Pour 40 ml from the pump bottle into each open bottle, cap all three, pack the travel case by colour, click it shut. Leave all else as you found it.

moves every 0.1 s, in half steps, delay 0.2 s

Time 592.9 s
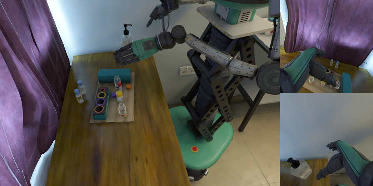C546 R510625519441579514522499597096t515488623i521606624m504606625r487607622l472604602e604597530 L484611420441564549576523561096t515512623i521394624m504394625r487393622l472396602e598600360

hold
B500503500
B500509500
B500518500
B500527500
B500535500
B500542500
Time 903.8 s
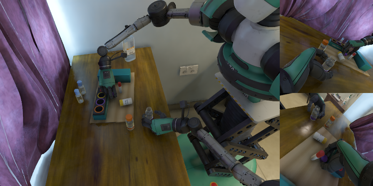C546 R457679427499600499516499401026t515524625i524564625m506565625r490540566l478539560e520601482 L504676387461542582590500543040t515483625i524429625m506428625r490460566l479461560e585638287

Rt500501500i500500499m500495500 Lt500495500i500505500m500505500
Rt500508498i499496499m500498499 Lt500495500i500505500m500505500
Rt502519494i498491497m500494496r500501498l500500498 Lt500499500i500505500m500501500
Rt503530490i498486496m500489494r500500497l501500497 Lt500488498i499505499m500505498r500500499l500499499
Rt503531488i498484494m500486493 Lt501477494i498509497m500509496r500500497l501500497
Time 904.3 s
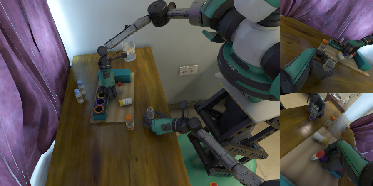C546 R457679427499600499516499401022t515525625i524563625m506562626r490540566l478539560e520601482 L504676387461542582590500543030t515479625i524434626m506434626r490460566l479461560e585638287

R501500502t503530489i497483494r500500497l501501497 Lt503468489i498513495m500513494
R501478502m499486494r500500497 Li498514495m499513494r500500497l501500497
R502454501500496500500t503526491i497485495m499487495r500500497l500500498 Lt503469490i498516495m499515494r500500497l501500497
R508432492500484500500t503521493i498488496m499490496r500500497l500500498e500470506 Li497517494r500500497
R517426482500468500500l500500498e491470495 Lr500500497l500500498
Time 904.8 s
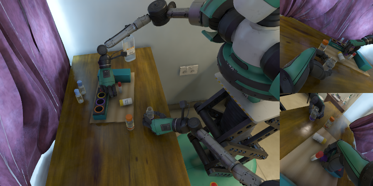C546 R458676427500600500517500401020t515527624i524563625m507561625r490540561l479540555e521600483 L504676387461542582590500543027t516476624i524435626m506434625r490460563l479461556e585638287

R530448473501448498500t503523493i497487496m499489495r500501497l500501498e480482476 Lr500500497l500500498
R538476467501434498500t503526491i497486495m499488494l500501498
R539488463501428498500t503529490i497484495m499487494r500501498 Lr500499498l500499498
R541492464501426498500t504530489i497484494r500501499l500501499
R541492464501426498500m499487494l500501499e474496451
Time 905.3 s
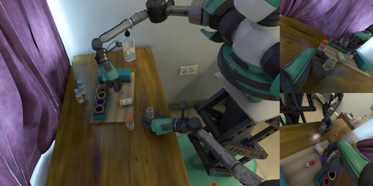C546 R465663421499600499557500418020t515527624i525563626m506561625r490541557l478541552e518595480 L504676387461542582590500543027t515477624i523435625m506435625r491460558l479461553e585638287

R541492464502426501500r499501499e476492452 Lr499499499l500499499
R541492464502426501500e480494453
R542490462501428498500e482494453
R543492464501428498500e483494456 Lr500499499l500499499
R541492464501426498500t504527491m500489495r500501499e487492457
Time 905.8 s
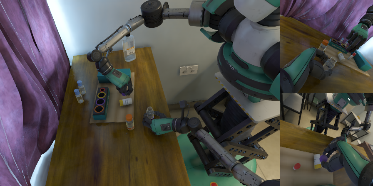C546 R477660410499600500598501481020t515527624i525562626m505561625r490542556l478542551e511594465 L504676387461542582590500543027t515477624i523435625m506435625r490459557l478459551e585638287

R541490464501426498500t504530489i496484494m500487494e488492455
R541490464502428499500e490492456
R541492464502428501500e491490458
R541492464500428500500i498483494e491478458
R541492464501428498500e493468457
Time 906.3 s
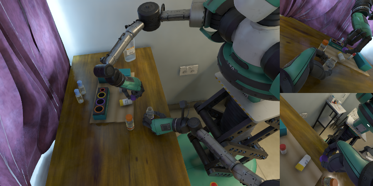C546 R488658401500600500590500543020t515527624i523562626m505560625r490543556l478542551e508592456 L504676387461542582590500543027t515477624i523435625m506435625r490458556l478458551e585638287

R541490464502428499500e495462451
R541490464500428500500e498460454
R538494467500432500500e500472463
R527508476501452498500e500492469
R514522487501474498500
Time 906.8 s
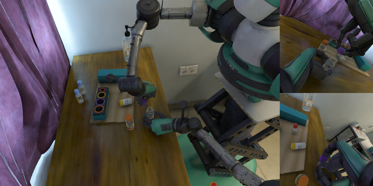C546 R499656391500600500542501591020t515527624i525562626m505560625r490543556l478542551e506583444 L504676387461542582590500543027t515477624i523435625m506435625r490458556l478458551e585638287

R505518495500490500500t502527490i497485494m501489495
R502508499t502521494i497487496m501492497
hold
hold
Rt502522493
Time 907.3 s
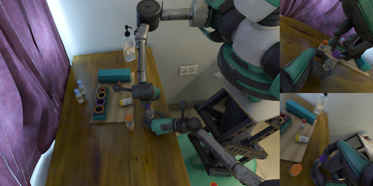C546 R502660388500600500525500597020t515526624i524562626m506561625r490543556l478542551e506583439 L504676387461542582590500543027t515477624i523435625m506435625r490458556l478458551e585638287

hold
Lt502469490r500499500
hold
hold
hold
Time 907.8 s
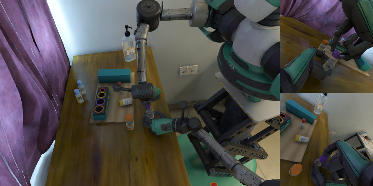C546 R502660388500600500525500597020t515526624i524562626m506561625r490543556l478542551e506583439 L504676387461542582590500543027t515477624i523435625m506435625r490458556l478458551e585638287

hold
hold
hold
hold
hold
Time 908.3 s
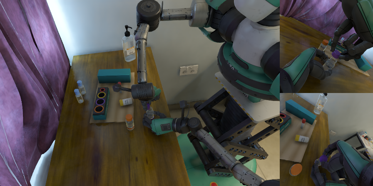C546 R502660388500600500525500597020t515526624i524562626m506561625r490543556l478542551e506583439 L504676387461542582590500543027t515477624i523435625m506435625r490457556l478458551e585638287

hold
hold
hold
hold
hold
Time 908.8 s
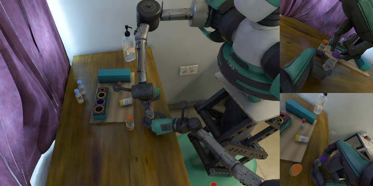C546 R502660388500600500525500597020t515526624i524562626m506561625r490543556l478542551e506583439 L504676387461542582590500543027t515477624i523435625m506435625r490457556l478458551e585638287

hold
hold
hold
hold
hold
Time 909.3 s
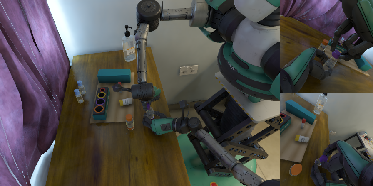C546 R502660388500600500525500597020t515526624i524562626m506561625r490543556l478542551e506583439 L504676387461542582590500543027t515477624i523435625m506435625r490457556l478458551e585638287

hold
hold
hold
hold
hold
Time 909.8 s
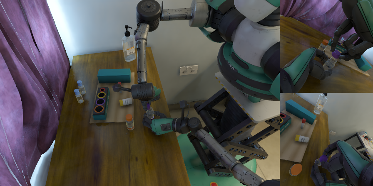C546 R502660388500600500525500597020t515526624i524562626m506561625r490543556l478542551e506583439 L504676387461542582590500543027t515477624i523435625m506435625r490457556l478458551e585638287

Lt501469490i499516495m499514495
hold
hold
hold
hold
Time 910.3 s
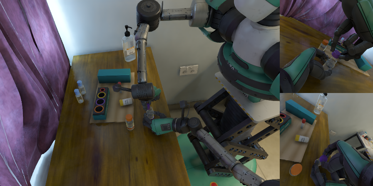C546 R502660388500600500525500597020t515526624i524562626m506561625r490543556l478542551e506583439 L504676387461542582590500543026t515477624i525435626m505435625r490457556l478458551e585638287

hold
hold
hold
hold
hold
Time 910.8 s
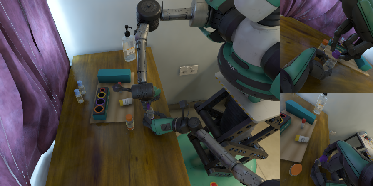C546 R502660388500600500525500597020t515526624i524562626m506561625r490543556l478542551e506583439 L504676387461542582590500543026t515477624i525435626m505435625r490457556l478458551e585638287

hold
hold
hold
hold
hold
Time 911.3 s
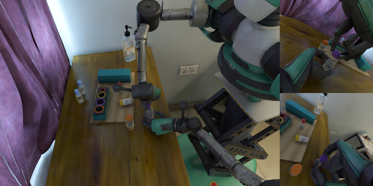C546 R502660388500600500525500597020t515526624i524562626m506561625r490543556l478542551e506583439 L504676387461542582590500543026t515477624i525435626m505435625r490457556l478458551e585638287

hold
hold
hold
hold
hold
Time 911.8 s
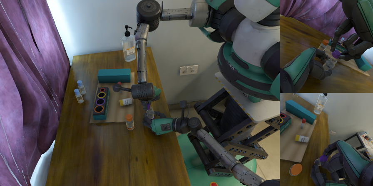C546 R502660388500600500525500597020t515526624i524562626m506561625r490543556l478542551e506583439 L504676387461542582590500543026t515477624i525435626m505435625r490457556l478458551e585638287

hold
Lt503469490i497516494
hold
hold
hold
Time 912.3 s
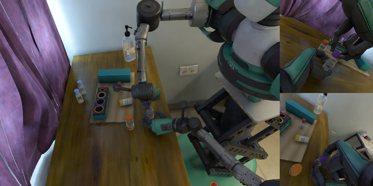C546 R502660388500600500525500597020t515526624i524562626m506561625r490543556l478542551e506583439 L504676387461542582590500543026t515477624i524435625m505435625r490457556l478458551e585638287

hold
hold
hold
hold
hold
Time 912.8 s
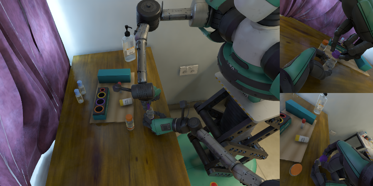C546 R502660388500600500525500597020t515526624i524562626m506561625r490543556l478542551e506583439 L504676387461542582590500543026t515477624i524435625m505435625r490457556l478458551e585638287

hold
hold
hold
hold
hold
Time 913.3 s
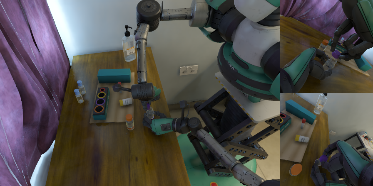C546 R502660388500600500525500597020t515526624i524562626m506561625r490543556l478542551e506583439 L504676387461542582590500543026t515477624i524435625m505435625r490457556l478458551e585638287

hold
R515496500t503522494i498487495
R525494501
R518498501
R506504500
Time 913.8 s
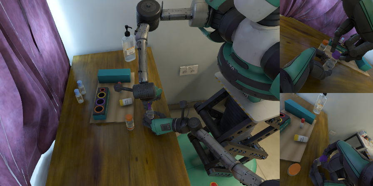C546 R505659388500600500525500597020t515526625i524562626m506561625r490543556l478542551e506583440 L504676387461542582590500543026t515477624i524435625m505435625r490457556l478458551e585638287

R500508500
R500510500
R500512500
R500512500
R500508500
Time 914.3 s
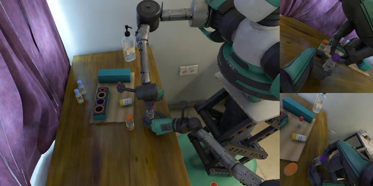C546 R506661388500600500525500597020t515526625i524562626m506561625r490543556l478542551e506584439 L504676387461542582590500543026t515477624i524435625m505435625r490457556l478458551e585638287

hold
hold
hold
hold
Lt503469490i497517494m500513495
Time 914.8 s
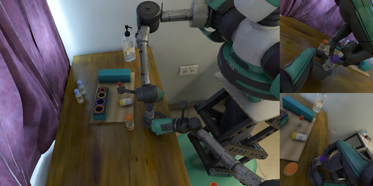C546 R506662388500600500525500597020t515526625i524562626m506561625r490543556l478542551e506585439 L504676387461542582590500543026t515477624i524435625m505435625r490457556l478458551e585638287

hold
hold
hold
hold
hold
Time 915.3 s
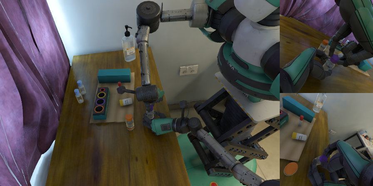C546 R506662388500600500525500597020t515526625i524562626m506561625r490543556l478542551e506585439 L504676387461542582590500543026t515477624i524435625m506435625r490457556l478458551e585638287

R500502500
R500506500t503520495i498489496m499493497
R500506500t503518495
R500504500500504500500t503516496i498490497m500494498
R502502499500526500500
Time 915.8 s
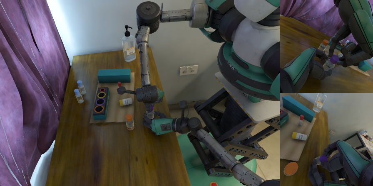C546 R506663388500600500525500597021t515526625i524562625m506561625r490543556l478542551e506585439 L504676387461542582590500543026t515477624i524435625m506435625r490457556l478458551e585638287

R501502498499552502500e499508510
R501502496498578501500t503517495i498489496m500493497
R500502494498596499500t502518495e500516531
R497502495498604499500t502519495i498488496
R497504495498606499500e505512555
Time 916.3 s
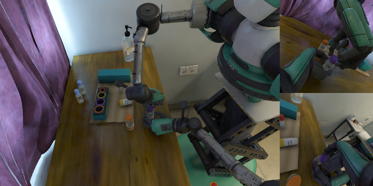C546 R506663387499600500565501576021t516526625i525562626m506561625r490543556l478542551e506588441 L504676387461542582590500543026t515477624i524435625m506435625r490457556l478458551e585638287

R497504495498608501500t502518495
R497504497498608501500
R497504497498606499500e519504582
R494504498498606499500
R492504498498608499500e530494585
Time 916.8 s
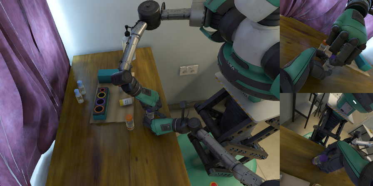C546 R505663386499600500598501478020t516526625i525562625m506561625r490543556l478542551e509591461 L504676387461542582590500543026t515477624i524435625m506435625r490457556l478458551e585637287

R494504500498608501500e537486585
R494504500498606501500
R493504502498604501500
R493504502498590501500
R495504503498576501500e522474527
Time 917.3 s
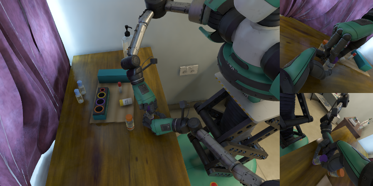C546 R504663387500600501544501410020t516526625i525562625m506561625r490543556l478542551e516588478 L504676387461542582590500543026t516476624i524435626m506435625r490457556l478458551e585638287

R495506503499568502500e516480519
R498506501499568502500e516506523
R499504504499568502500 Lt501471490i497519493m500514494
R497504503499570502500
R497504503499576502500
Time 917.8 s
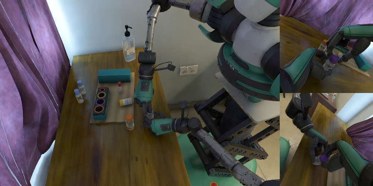C546 R503664387500600501471501404020t516526625i525562625m506560625r490543556l478542551e523585488 L504676387461542582590500543026t516476624i524434626m506435626r490457556l478458551e585638287

R497504503499586502500
R497504503499594504500
R497504503499602504500
R499502504499606504500e454532425
R501502504499606504500
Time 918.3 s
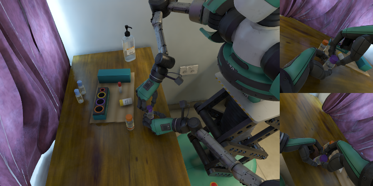C546 R503664388501600500415501447020t515526625i525561625m506560625r490543556l478542551e522592486 L504676387461542582590500543026t516476624i523434626m506435625r490457556l478458551e585638287

R501502502501606502500e459538401
R503502503501608502500e466534399
R504500501501600502500e472508407
R504500501501582502500e478482423
R502500501502558501500e484476446
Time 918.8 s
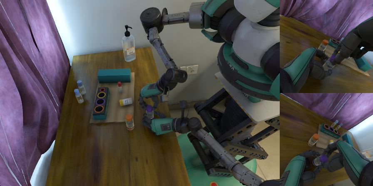C546 R504664389500600499413501549020t515526625i525561625m506560625r490543556l478542551e510601459 L504676387461542582590500543026t515476624i523435625m506435625r490457556l478458551e585638287

R499500502502528501500
Rt504519495i497490496
hold
hold
hold
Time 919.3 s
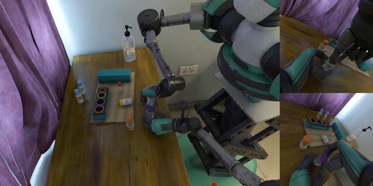C546 R505664389500600500428500570021t515526625i524562625m506560625r490543556l478542551e508598452 L504676387461542582590500543026t515476624i523435625m506435625r490457556l478458551e585638287

hold
hold
hold
hold
hold
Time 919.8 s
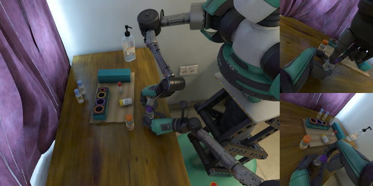C546 R505664389500600500428500570021t516526625i524562625m506560625r490543556l478542551e508598452 L504676387461542582590500543026t515476624i523435625m506435625r490457556l478458551e585638287

hold
hold
hold
hold
hold
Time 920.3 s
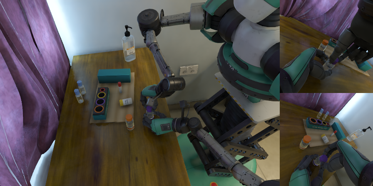C546 R505664389500600500428500570021t516526625i524562625m506560625r490543556l478542551e508598452 L504676387461542582590500543026t515476624i523435625m506435625r490457556l478458551e585638287

hold
hold
hold
hold
hold
